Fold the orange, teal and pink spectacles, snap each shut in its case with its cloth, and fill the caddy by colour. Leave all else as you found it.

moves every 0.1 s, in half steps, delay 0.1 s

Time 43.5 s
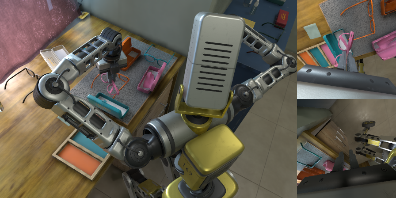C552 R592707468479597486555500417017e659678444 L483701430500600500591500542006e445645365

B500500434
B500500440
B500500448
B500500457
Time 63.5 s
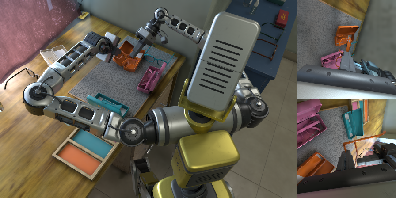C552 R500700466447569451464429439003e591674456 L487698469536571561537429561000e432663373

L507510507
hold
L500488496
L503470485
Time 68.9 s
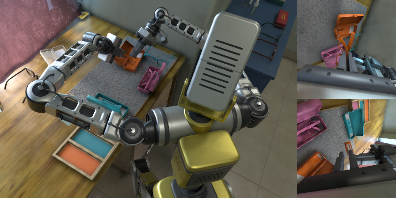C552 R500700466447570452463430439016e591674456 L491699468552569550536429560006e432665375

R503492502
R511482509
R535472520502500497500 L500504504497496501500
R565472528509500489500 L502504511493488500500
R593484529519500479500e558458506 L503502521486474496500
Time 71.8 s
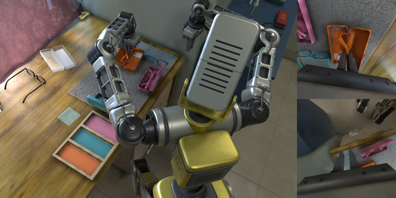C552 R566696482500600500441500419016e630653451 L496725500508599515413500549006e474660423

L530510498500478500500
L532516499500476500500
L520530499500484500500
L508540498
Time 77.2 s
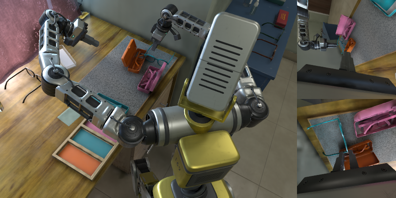C552 R527715500480598505459496409016e597667456 L461688468581557514443582502000e438666392

L467480474490496479500
L483490489495498490500
hold
hold
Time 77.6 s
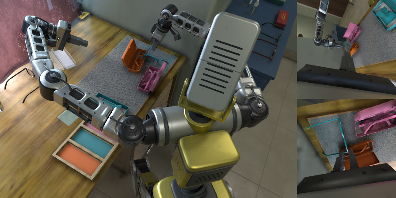C552 R527715500480598505459496409016e597667456 L453683462590542515458591493000e437668390

hold
hold
R496514502
R493532503
R488554504
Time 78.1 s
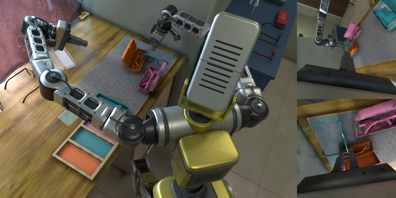C552 R526717500480598505459496409016e597668456 L453683462589542514458591493000e437668390

R485562505
R489552502
R493532500
R497514501
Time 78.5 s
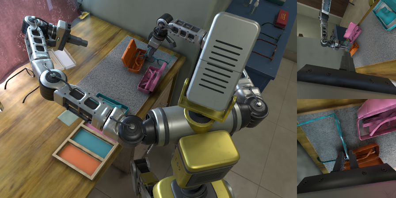C552 R524729501480598505459496409016e594674456 L453683462589542514458591493000e437668390

hold
hold
R500498500500500500484
hold
hold
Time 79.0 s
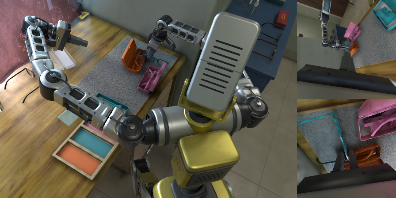C552 R524729501480598505459496409004e594675456 L453683462589542514458591493000e437668390

R500500500
hold
hold
R507486497
R513470494
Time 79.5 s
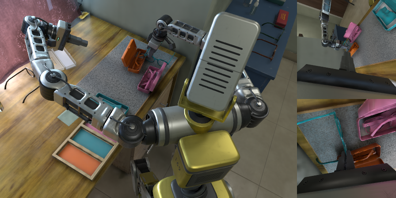C552 R524728501480598505459496409003e594674457 L453683462589542514458591493000e437668390

R520452491e529466500
R523440491
R517420492
R509408494499498502500
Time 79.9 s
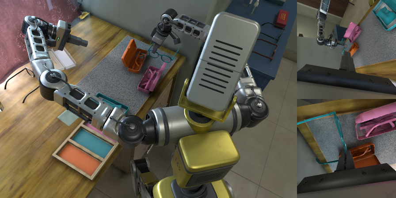C552 R528716499479598505459496409003e599666456 L453683462589542514458591493000e437668390

R496414483502486501500
R488434471505472503500
R477456452510456507500
R472474439512444510500
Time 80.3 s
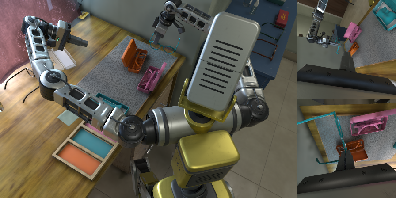C552 R526701493476597505477499403003e601660455 L453683462589542514458591493000e437668390

R470488433514436511500
R469494430512436510500
R469498430512436510500
R467498429512436510500
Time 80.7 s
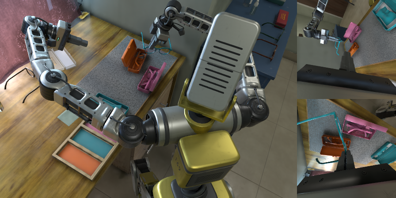C552 R520699480468595502518508402003e605660455 L453683462589542514458591493000e437668390

R469498430514436511500
R470498428514436511500
R472498429512436510500
R470498428512436510500
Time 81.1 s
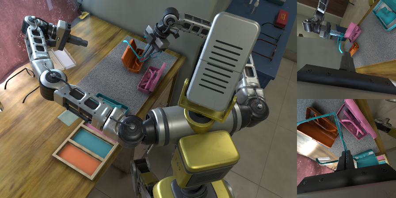C552 R513698463460592493564522427003e604664456 L453683462589542514458591493000e437668390

R470498428514436511500
R471498427514436511500e477506499
R472496429512436510500
R472496429512436510500 L503500499
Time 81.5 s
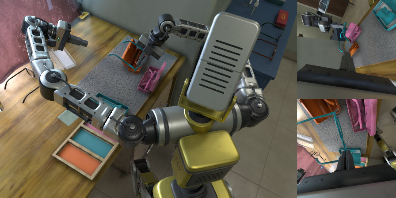C552 R507698447459590483588534467003e600666456 L453683462589542514458591493000e437668390

R473498430514436511500 L516500505
R476498434512442510500 L534500510
R482500450510456507500 L562506511
R489500469507472504500 L577516509e490494475
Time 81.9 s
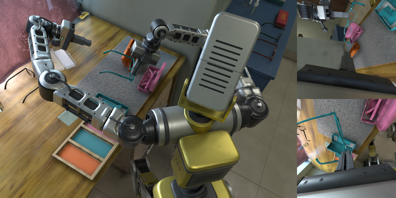C552 R502697435461589475591541505003e594667455 L458684463589542514458591493000e437668390

R495500485503486502500 L567518503e490498482
L544514498e493502486
L521510497
hold
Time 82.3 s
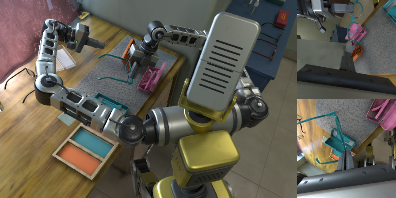C552 R501697432463589473590542514003e591668455 L471687464589542514458591493000e435668385

hold
hold
L510504495
L523510491
L538516482
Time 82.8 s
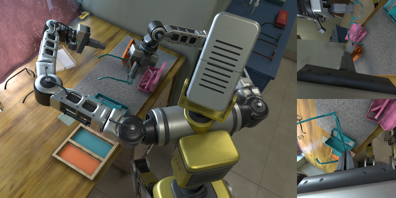C552 R501697432463589473590542514003e591668455 L473688463589542514458591493000e434669383

L547520471
L542516453
L532512440
L534512436
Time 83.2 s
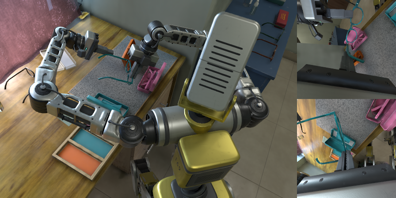C552 R501697432463589473590542514003e591668455 L481691457589542514458591493000e432670377

L546516444
L552520460
L552522474
L542520487
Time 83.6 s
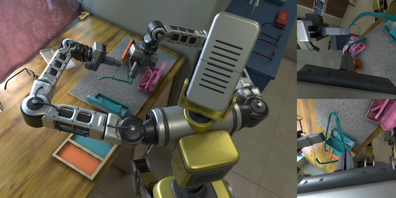C552 R501697432463589473590542514003e591668455 L490694446589542515458591493000e429673366

L529514495
hold
L503500499
L492490495
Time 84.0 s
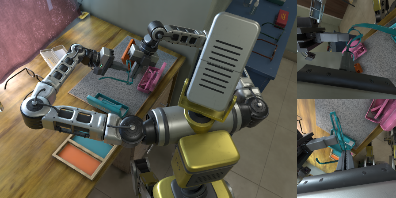C552 R502698432463589473590542514003e591668455 L496697444589542515458591493000e429674366

L482476488
L467458469
L461446446
L472450422
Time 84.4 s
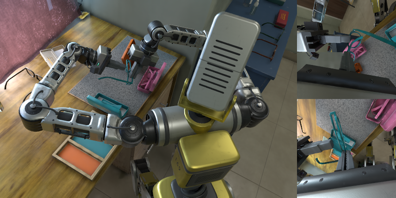C552 R501697432463589473590542514003e591668455 L491691439589542515458591493000e428674359

L487464406
L498480404
L502496413
L496520440
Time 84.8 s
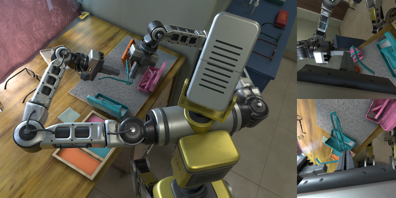C552 R501697432463589473590542514003e591668455 L489684422589542515458591493000e429679345

L486538474
L483534515
L488520545
L500512567
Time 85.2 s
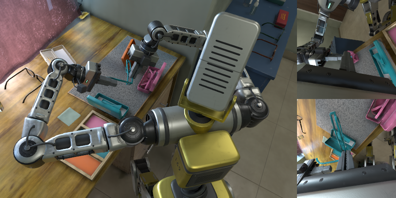C552 R501697432463589473590542514003e591668455 L486690417590542515458591493000e430681340

L514512578
Re500502500 L532520573e494468572
L543524559500500500500
L539518539
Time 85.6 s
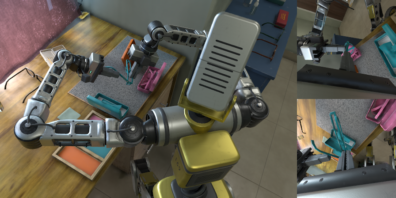C552 R501697432463589473590542514003e591668455 L489693431590542514458591493000e428677352

L529516521
L515508507
hold
hold
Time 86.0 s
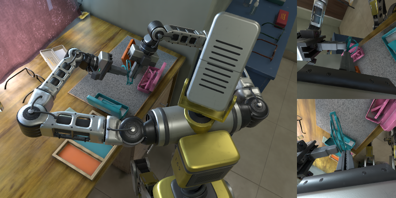C552 R501698432463589473590542514003e591668455 L495696437590542514458591493000e428674359

L496498507500500500522
L490496512
L487496516
L487496516
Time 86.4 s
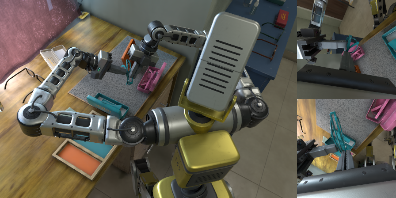C552 R501697432463589473590542514003e591668455 L494696438590542514458591493000e428674360

L491496511
L498498503
L509504501
L518508502
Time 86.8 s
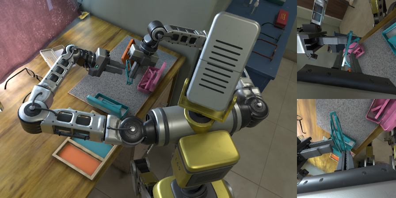C552 R501697432463589473590542514003e591668455 L493695440590542514458591493022e428674362

L524512504
L522510502
L513506501
L504502500
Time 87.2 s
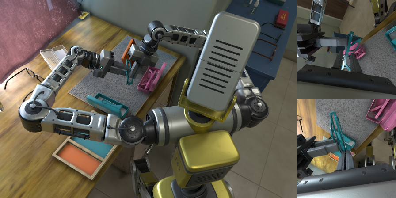C552 R501697432463589473590542514003e591668455 L497697441590542514458591493022e429674363

hold
L500500500500500500478
hold
hold
